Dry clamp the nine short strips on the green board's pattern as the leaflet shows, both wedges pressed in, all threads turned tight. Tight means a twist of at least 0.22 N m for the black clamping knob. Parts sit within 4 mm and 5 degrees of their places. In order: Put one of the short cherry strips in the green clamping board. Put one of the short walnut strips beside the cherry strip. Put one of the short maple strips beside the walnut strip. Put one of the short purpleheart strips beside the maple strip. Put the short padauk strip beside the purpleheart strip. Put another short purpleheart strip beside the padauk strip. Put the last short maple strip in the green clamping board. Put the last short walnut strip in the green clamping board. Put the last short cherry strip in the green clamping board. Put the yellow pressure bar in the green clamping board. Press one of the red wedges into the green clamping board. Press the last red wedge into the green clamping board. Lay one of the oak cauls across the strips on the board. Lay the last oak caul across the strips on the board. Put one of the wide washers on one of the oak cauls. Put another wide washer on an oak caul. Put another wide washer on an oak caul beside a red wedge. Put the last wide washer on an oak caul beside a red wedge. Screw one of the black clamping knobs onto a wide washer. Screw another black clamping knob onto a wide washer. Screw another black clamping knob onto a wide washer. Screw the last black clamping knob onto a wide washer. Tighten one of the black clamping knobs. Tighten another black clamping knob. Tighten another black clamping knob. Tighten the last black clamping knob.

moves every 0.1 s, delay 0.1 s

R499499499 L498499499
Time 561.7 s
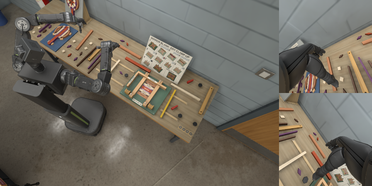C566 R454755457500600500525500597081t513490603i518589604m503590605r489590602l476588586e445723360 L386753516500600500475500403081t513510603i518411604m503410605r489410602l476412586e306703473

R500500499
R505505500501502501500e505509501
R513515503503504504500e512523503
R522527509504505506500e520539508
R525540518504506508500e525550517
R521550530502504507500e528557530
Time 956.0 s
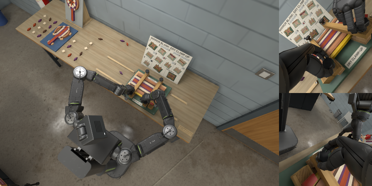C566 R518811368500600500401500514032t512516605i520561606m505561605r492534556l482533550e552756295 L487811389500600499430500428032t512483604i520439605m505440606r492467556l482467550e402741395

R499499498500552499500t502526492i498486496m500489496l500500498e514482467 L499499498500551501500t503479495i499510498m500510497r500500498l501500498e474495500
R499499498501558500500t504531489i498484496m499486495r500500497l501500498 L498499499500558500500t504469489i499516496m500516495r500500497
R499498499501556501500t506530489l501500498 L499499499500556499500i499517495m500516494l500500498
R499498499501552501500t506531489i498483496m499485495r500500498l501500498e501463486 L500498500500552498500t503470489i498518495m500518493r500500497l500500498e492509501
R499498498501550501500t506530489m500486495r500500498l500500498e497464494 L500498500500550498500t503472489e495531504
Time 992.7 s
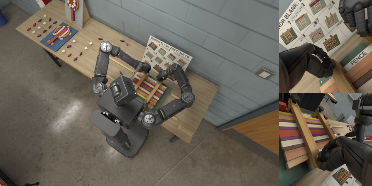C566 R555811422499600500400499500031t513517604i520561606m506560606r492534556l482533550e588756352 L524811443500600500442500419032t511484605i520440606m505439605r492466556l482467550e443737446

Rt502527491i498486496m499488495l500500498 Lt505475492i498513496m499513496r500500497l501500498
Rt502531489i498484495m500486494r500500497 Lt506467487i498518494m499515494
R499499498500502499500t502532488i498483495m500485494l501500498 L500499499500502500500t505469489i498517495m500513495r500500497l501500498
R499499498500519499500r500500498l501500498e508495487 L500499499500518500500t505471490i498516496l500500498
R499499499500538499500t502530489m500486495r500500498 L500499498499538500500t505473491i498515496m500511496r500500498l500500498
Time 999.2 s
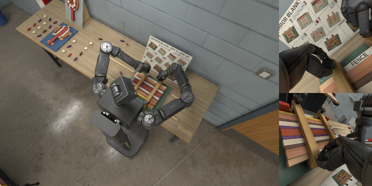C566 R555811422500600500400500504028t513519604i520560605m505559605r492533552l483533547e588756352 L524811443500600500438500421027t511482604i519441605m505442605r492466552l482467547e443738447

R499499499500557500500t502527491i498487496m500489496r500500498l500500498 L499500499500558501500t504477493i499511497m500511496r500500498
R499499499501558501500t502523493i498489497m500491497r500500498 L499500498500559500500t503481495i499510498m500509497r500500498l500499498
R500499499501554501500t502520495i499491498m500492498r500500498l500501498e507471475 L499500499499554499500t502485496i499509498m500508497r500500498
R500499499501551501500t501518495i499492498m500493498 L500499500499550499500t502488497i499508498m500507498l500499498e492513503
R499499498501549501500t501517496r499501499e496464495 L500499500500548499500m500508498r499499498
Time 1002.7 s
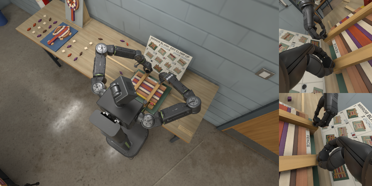C566 R555811421500600498487502599028t511519604i520560605m505560605r492534550l483533545e593742337 L524811443499600500412499548028t514481604i520439605m505441605r492466550l482467545e434749449

R499499499501561499500t503518495i499490498r500500498l500501499e491505527 L499498498499561499500t499483496i499510498m500509497r500499498e541524499
R499498499501558499500t502514497i499492498m500493498e486499534 L499498498499557499500t499487497i499508499m500507498e546512496
R499498500501525499500t501506499i499497499m500497499r500501500l501500500 L499498498500525499500t500495499i500503499m500503499r500500501l500501500
R499499499501486499500t499500500i499500500m500501500r500500501l500499501e502497494 L499499498501485500500t501500500i500499500m500500499l500501501e491492500
R499499498500455499500t501500500i500502500 L498498498501455500500t501501500i500499500m500499500
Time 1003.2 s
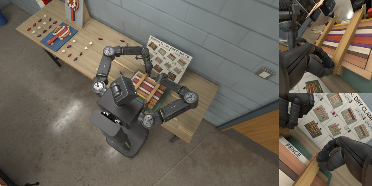C566 R555811422500600500540500592030t511517605i520560605m505560605r492534549l483533544e591743343 L524811443500600500449500586031t513482605i520438606m505440606r492466549l482467544e444754449

R499499498499443500500t500500499i500503500m500502500 L498498499500443500500t501501500i500498500m500499500e463477501
R500499499500442500500t500499500i500502500m500502500 L499499499500442499500t502501500i500497500m500498500
R500498500501446501500t500494500i500504500m500504500r500500501 L499499499500444499500t501505500i500495500m500496500r500500501l500500501
R501498501502450501500t500495500i500504500m500504500r500500503l500500501e505519495 L500499498500449498500t500504500r500500503l500500502e502445489
R501498501502455501500t501497500i500502500l501499502 L499498498500454498500t499502500i500499500r500500503l500500503e513442485
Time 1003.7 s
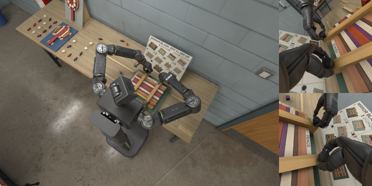C566 R554811421501600499461501592040t512513604i520566605m505566606r492534551l482533545e593742337 L524812443499600501402498521040t514487605i520433606m505435606r492466551l482467546e433740447

R500499500501458501500t501500500i500499500m501499500r499500503l500501503 L499498498500459499500i500501500r500500503l500500503e512461489
R500500499500456501500r499500503l500501503 L498499497499458500500t499500500e503496499
R498500499500450501500r500500502l500500502 L499499498500451499500r500500502
R498500500500444501500t500505500i500495500m500495500r500500502l500500502 L500498501501443498500t499494500i500506500m500506500r500500502l501500502
R498499500500440501500m500494500 L501497502502439498500t499495500e527511501
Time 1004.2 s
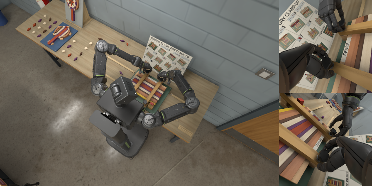C566 R555811421501600499410501544037t512514604i520564605m506564606r492533555l482533549e592754342 L523812443498600499411498454038t513486605i520436606m505436606r492466555l482467549e437734446

R499499499500448501500i500495500m500494500e480510541 L501497500501447498500t500495500i500506500m500506500
R499499499500467501500t500501500i500495500m500495500 L500498499501467499500t500500499i500502499m500502499
R499499498500485500500t500510498i499495499m500495498r500500499l500500499 L500499498501485500500t503487498i499506499m500505498r500500499l500500499
Rt501523494i498490497m499490496r500500498l500500498 Lt504475493i498510497m500510496r500500497l500500498
Rt502533488i498485495m499486493r500500497l501500498 Lt504475493i498511497
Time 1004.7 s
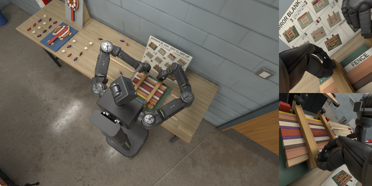C566 R555811421499600500400499499030t513517604i520559605m505560606r492533555l482533549e588757352 L524811443500600500443500418030t512483604i520440605m505441605r492466555l482467550e444735446

Rt502529490i499487496m500487495l501501498 Lt504476493i499512497m500511497r500500497l501500498
R499499499500509499500t501522494i499491498m500491497r500500498l501501498 L500499499500509500500t504476492m500511496l501500498
R499499499500528499500t501521494r500500498l500500498e511494481 L500499499500528500500t504474492i498513497m499512496r500500498
R500499499500546499500t501519495i499492498m500492497r500500498l500500498 L499499499500547500500t504473491r500500498l500500498
R500499499501557500500t501518495i499493498r500500498l500500498e516482463 L499500499500558500500t504475492i498512497m500511496r499500498l500500498e469502502
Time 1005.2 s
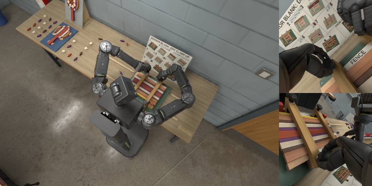C566 R555811421501600499401501517029t512518604i520559605m505560605r492533551l482533546e589756350 L524811443500600500429500430028t512482604i520441605m505441605r492466551l483467547e442735446

R500499499501559501500t502519495r500500498 L499500499499559500500t503477493i499512497m501510497r499500498l500500498e477502501
R500499499501555501500t502520494i498491498m499490497r500500498l500501498 L499499499499554499500t503478494r500499498e486506501
R500499499501551501500t503525492i498488497m499487496r500501498 L500499499500550499500t502480495i498512497l500499499e490522505
R499499499501548500500t503527491i498487497m499486495e496466495 L500499499500548498500t503481495i498511497m500510497l500499499
R499499499500548500500t502529489i498484496m500484494l500501499 L499499499499549499500t502482495m500509497r499499499
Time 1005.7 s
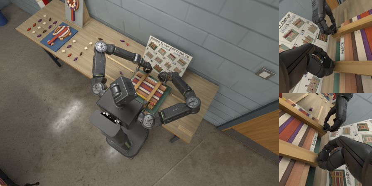C566 R555811421501600499446501584028t513519604i520560605m505560605r492534548l482535543e593745337 L524811443499600501400499504028t513481605i520440605m505441605r492466548l482467544e433737447

R499499499500549500500r500501499 L499500499499551499500t502483496i499510498l500499499
R499499499501554500500t502528490i498485496m500484495 L499500499499555499500t501482495
R499499499501559500500t503526491i498486496m499485495 L499499498499559499500t501480494i498512497m500510496r500499499
R500499499501562500500t503523493i498487497m499486496r499501499 L499499498499561500500m500510497e545519498
R500498499501547499500t502515497i499492499m499492498r500501500 L499499498500546500500t501488497i499508498m500506498e541505496
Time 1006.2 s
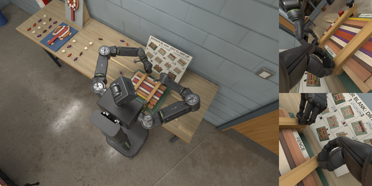C566 R555811421499600499530501595028t512519604i521559605m506560605r492535547l482535543e591740342 L524811443500600500441500581028t513481604i520439605m505440605r491464547l482465543e441756449

R500499499501509499500t500503500i500499500m500498500r500500501 L499499499500509500500t501498500i500501500m500501500r500501500e511493498
R499499499500472499500t499500500i500501500m500501500r500499500 L499499499501471500500t501501500i501499500m500499500
R499499498500448500500t499500500i500502500m501502500e509496475 L498499499501448500500t500501500i500498500m500499500e464481503
R499499498500442500500t499499500i500502500m501503500 L499499499501442500500t501502500i500498500m500498500
R500499499500444501500t499498499i500502499 L499499499500444499500t501502500i500497500m500498500e475466497
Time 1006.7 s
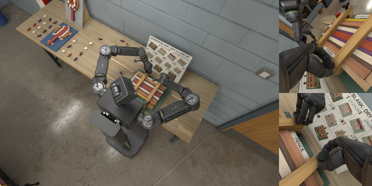C566 R554811421500600498501502600034t512517605i521563606m506564606r492535547l482535543e592739339 L524811443498600501420498560033t513483605i521437606m505438606r492465547l482465543e436749449

R500498501501448501500t500495499i499504499m500504499r500500502l500499502e505509492 L500499499500447498500t500504500i500497500m500496500r500500502l500500501
R501497502502453501500t501496500i499504500m499503499r500499505l500499503e508533494 L500498498500452498500t499503500m500497500r500501503l500501503e507441487
R500498501502456502500t501498500i499502500m499502499r500499504l501498505 L499498497500456498500r500499504l501502503e516446485
R501499499501458502500i500499500m499499500l500499503 L499498497500460499500i499500500r500500505l500501504e511470491
R500499499501454501500i500499500r500500502l500500502 L499499496499456500500e499509503
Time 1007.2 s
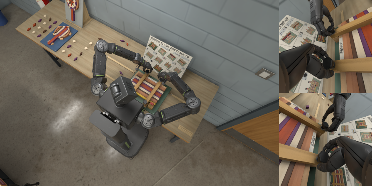C566 R555811421501600499441501580041t512513604i520566605m505567605r492534551l482533547e594745337 L524811443499600501400499498040t513487605i521434606m505434606r492465551l482467546e436732445

R498499500501448501500t500501500m500500501r500500504l500499503 L499499499500448499500t500498500i500502500m500502500r500501504l500500503e499529509
R498500500501442501500t500505500i500495500m500495500 L499498502501441498500t500495500i500505500m500506500
R498499500500441501500 L500497502501439498500t500495500i500505500e527514502
R499499499500468501500i500495500m500495499e488506526 L501498500501467499500t500495500i500503500m500506500
R499499499500507500500t500499500i500496500m500495500 L501498498501507500500t500499500i500500499
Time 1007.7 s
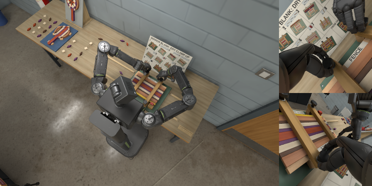C566 R555811421500600500401500515033t512516604i520561605m505562605r492534555l482532550e590756347 L524811443500600499430499428032t512483605i520438606m505439606r492466556l482467550e439737447

R499499499500540499500t501507499m500497499e512486474 L499499498501541500500t501490498i499505499m500504498r500500499e479497500
R499499498500556499500t502519496i499492498m500492498r500500498l501501498 L498499498500556500500t503478494i499511498m500509496r500500498l500500498
R500499499501558500500t503531490i498487496m499487495 L498499499500557500500t503468488i498517496m500515493r500500497l501500498
R500499499501554500500t504531489i498486496m499486495r500500497e505469479 L500499500500553499500t503471489i498518495m500517493e490502501
R499498499501550500500t504531488i497484495m499484494l500500498 L501498500500549498500r500500498l501499498
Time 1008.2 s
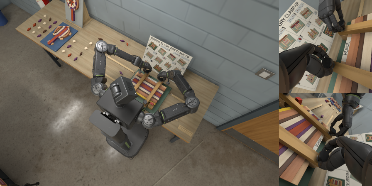C566 R555811421501600499432501573028t513519604i521559605m505560605r492534553l482533548e594748338 L524811443498600500401498487028t512480604i520439605m505440605r492466553l482467548e434735446

R499498499501549500500r500500498e497472496 L500498500499549498500t503473490r500500498
R499499499501549500500t503529489m500484494r500500498l500500498e498487499 L500498499499550499500t502475492i498515496m500514495r500500498l500500498
R499499499501553501500t502528490i498485496m500485495r500500498l500500498 L500499499499554499500t501478493i499513497m500512496r500500498l500500498
R499498499501557500500t502525491i499486496m501486495r500500498 L500498499499558499500t500481494i499511497m500510496r500500498
R500498499501561500500t502523493i499487497m500487496r500500498l500501498 L499498499499561499500t500484496i499510498m500510497r500500498l500500498e539527500
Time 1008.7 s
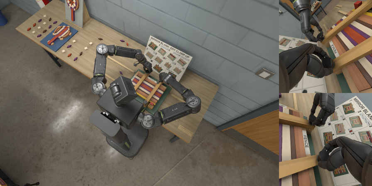C566 R555811421500600498492502600028t513520604i520560605m504560605r492533550l482533545e593741337 L524811443499600501415499552028t513480604i521439605m505440605r492466550l482466545e433748449

R500498500501561499500t501519495i499489498m500489497l500500499e486500534 L499499498499560499500t500487496i498509498m500509497
R499498499502533499500t501509498i499495499m500495499 L499498498499532500500t500494499i499504499m500504499l500499500e529504497
R499499499501493499500t500501500i499500500m499500500r500500501l500500501 L499498498500493500500t501500500i501500500m500501500r500500501l500500501
R499499499500459500500t500500499i499502500m500501500l500500501 L499498499501460501500t500501500i501499500m500499500e472485502
R499499498499444500500t500500499i500503500m500502500 L499499498501444500500t500501500i500498500m500499500
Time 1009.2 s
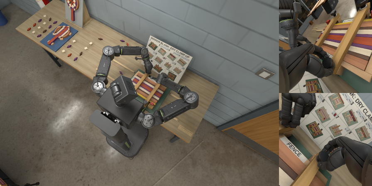C566 R555811422500600499537500593031t513517605i520560605m504561605r492533549l482534545e590742344 L524811443500600500446500584031t512482604i521438605m506439606r492467549l482466544e444754448

R499499498500441501500t499499500i500502500m500503500 L499499499500441499500t501501500i500497500m500498500e470471499
R500499499501444501500t499497500i500503500m500504500 L499499499499444498500t501503500i500496500m500497499
R500498501502448501500t500495500i500504499m500504499r500500502l501499502 L499498498499448498500t501505500i499497500m500496499r500500502l500500501e498448490
R500497502503454501500t500497500i500503499m501503499e505528498 L499498498500454499500t500503500i499500500m500498500l500500503
R500497501502458502500i500501500m501500500l501499502 L499498498500459500500e518451485
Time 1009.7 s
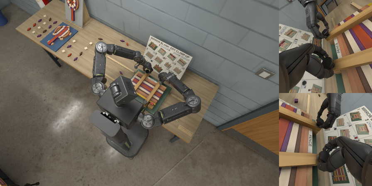C566 R555812421501600498457502590040t513514604i520566605m505567605r492533551l482533546e593740337 L524811443499600500401499517040t513487604i520434605m506435605r492467551l482466545e433740448

R501499499501459502500i500499501r500500502 L499499497499460500500r500500502l500500502e507485495
R500499499500453501500m500498500l500500502 L499499497500453500500e496520507
R498500500500446501500t500503500i500497500m500497500r500501503l500501503 L499499500501445499500t500496500i500503500m500504500r500500503l501501503
R497499501501441501500t500505501i500494500m500495500 L500497503502440498500t500495500i500505500m500506500
R498499500501443501500m500495500l500500501e480512542 L501497502502443498500t500495500i500505500m500501500
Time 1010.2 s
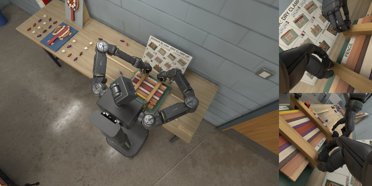C566 R555811421501600499409501541037t513514604i520564605m505564605r492534554l482533550e593753342 L523811443498600499413498450036t513485604i520436605m506436606r492467554l482467549e436734446

R499499499501461501500t500504500i500495500m500495500 L501498499501460498500t500496500i500499500
R499499499500480500500t500501500i500499500m500499500 Lt501493499i499503500m500504499l500500499
Rt501514497i499493498m500495498r500500499l500500499 Lt502481496i499509498m499511497r500499498l500500498
Rt502526492i499487496m500489496r500500497l500500498 Lt504470490i498515496m499516494r500500497
Rt502533487i498484495m499486494l501500498 Lt504469488i498516495m499515494l501500498
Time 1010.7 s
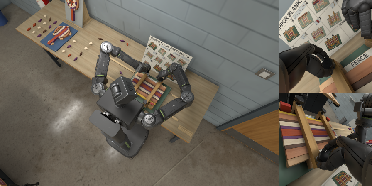C566 R555811421499600500400499498030t513517605i520560605m505560605r492534555l482533550e588757352 L524811443501600500443500418029t511482604i520440605m505440605r492466554l482467549e443737446

Rt502531488m499487495r500500498l501500498 L499499499500500501500t505468488i498517495m500516494r500500498l501500498
Rt502532488i498483495m500485495r500500498l501500498 Li498516495r500500498
R499499499500513500500t503531488m500486495r500500498l500500498 L499499500500512500500t504470489i498516496m500515495r500500498l500500498e494498500
R499499499500533499500t502529490i498485496r500500498l500500498 L500499499500532500500t504473491i498514497m499513496r500500498l500500498
R500499499500549499500t502525492i498488497m500489497r500500498l500500498 L499499499500549500500t503479494i499510498m500510497r500500498l500500498
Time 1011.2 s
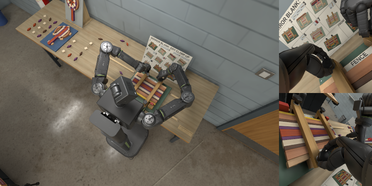C566 R555811421500600499401500513028t513519604i521559605m505559605r492534551l483533546e589756349 L524811443500600500432500427028t512481604i520441605m505441605r492467550l483467546e441737446

R500499499500556500500t502521494i498489498m500491498r500500498e516481464 L499500499500557500500t502482495i499509498m500509497r500500498l500500498e478501501
R500499499501556501500t502516496i498491498m500493498r499500498l500501498 L499500499500557500500t502486497i499507498m501507498e479502501
R500499499501554501500t501514496i498492498m500494498r499501498 L499500499500554499500t501488497m500507498r499499499l500499499
R500499499501551500500t501512497i499493498m500495498 L499500500499551499500
R499499499501549500500t500514497i499492498m500494498r500501499l500501499 L500499500499549499500t501483496i499511498m500510497
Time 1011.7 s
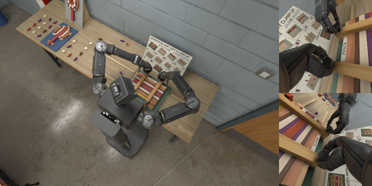C566 R555811421500600499436501576029t513518604i520560605m505560605r491534548l482534544e594748338 L524811443498600500400498492029t512481604i520439605m505440605r492466548l482467544e433737447

R499499498500549500500t501521494i498488497m500490497r500501499 L500499500499549499500t502476492i499514496m500513495r500499499l500499499e501537506
R499499498500551500500t502527491i497484496m500486495 L499499499499552499500t502472491i498516496m500514495
R499499499500555500500t503528490r500501500 L499499499499556499500t501473491i498515496r500499499
R500499500501559500500 L499499498499559500500t500474491r500499499l500499500e537529501
R500499500501562500500t504526491 L499500498499561500500t500476492m500513496e546518497
